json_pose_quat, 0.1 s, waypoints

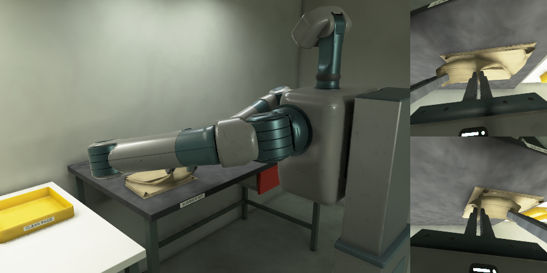R 664 -15 932, 69 22 -69, -17 97 15, 9. L 665 103 932, 70 -19 -69, 13 98 -15, 8. Base. Camera -376 864 1432, 71 -65 -27, -68 -73 -2
{"right": {"position": [0.664, -0.015, 0.932], "rotation": [0.383, -0.050, 0.917, 0.101], "gripper": 0.009}, "left": {"position": [0.665, 0.103, 0.932], "rotation": [0.385, 0.030, 0.918, -0.092], "gripper": 0.008}, "base": [0.000, 0.000, 0.000]}

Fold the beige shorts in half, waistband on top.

{"right": {"position": [0.648, -0.016, 0.912], "rotation": [0.385, -0.050, 0.916, 0.102], "gripper": 0.005}, "left": {"position": [0.650, 0.103, 0.912], "rotation": [0.386, 0.030, 0.917, -0.092], "gripper": 0.007}}
